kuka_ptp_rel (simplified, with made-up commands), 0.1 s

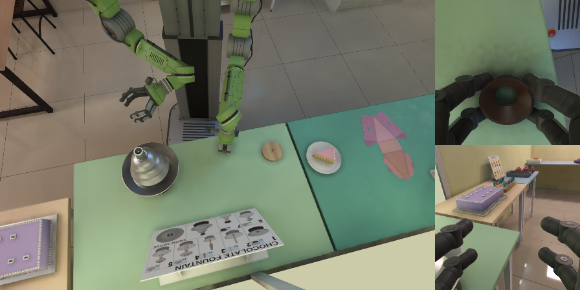R joints -59 -59 68 71 47 146 -43, 330 -220 1009, 56 -81 -17, -82 -57 0, 70, tips 19 -43 146, 18 43 147, -18 42 146, -18 -43 147. L joints -7 -29 41 77 35 -109 36, 374 158 795, 0 0 -100, -99 11 0, 29, tips 19 22 146, 18 -23 146, -18 -22 146, -18 23 146. Torso joints 802. Base. Camera 829 100 1820, -40 2 -92, -1 100 3

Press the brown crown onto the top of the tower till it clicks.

R: GRIP(70.2)
L: GRIP(22.3)
L: SET_thumb({thumb_x 0.0, thumb_y -1.3, thumb_z -0.2})
L: SET_index({index_x 0.0, index_y 1.6, index_z -0.1})
L: SET_middle({middle_x 0.0, middle_y -3.7, middle_z -0.2})
L: SET_ring({ring_x 0.0, ring_y -1.6, ring_z -0.1})
